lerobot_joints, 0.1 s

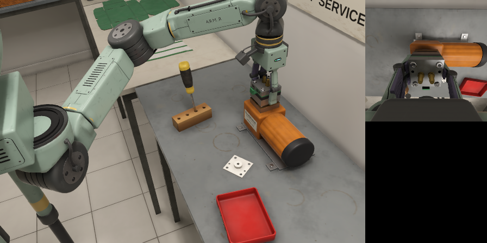R joints -50 105 78 82 -103 -104 -36, 779 70 134, 1 1 -100, 0 -100 -1, 57. Torso joints 618. Base. Camera 375 -552 665, 19 74 -64, 93 -34 -11
{"j1.pos": -49.9, "j2.pos": 104.9, "j3.pos": 77.6, "j4.pos": 82.2, "j5.pos": -102.9, "j6.pos": -103.9, "j7.pos": -35.6, "grip.pos": 48, "t1.pos": 617.6, "forward.pos": 0.0, "left.pos": 0.0, "turn_left.pos": 0.0}

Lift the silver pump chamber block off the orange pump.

{"j1.pos": -49.9, "j2.pos": 105.1, "j3.pos": 77.5, "j4.pos": 82.1, "j5.pos": -103.0, "j6.pos": -104.0, "j7.pos": -35.5, "grip.pos": 40, "t1.pos": 617.7, "forward.pos": 0.1, "left.pos": 0.0, "turn_left.pos": 0.0}
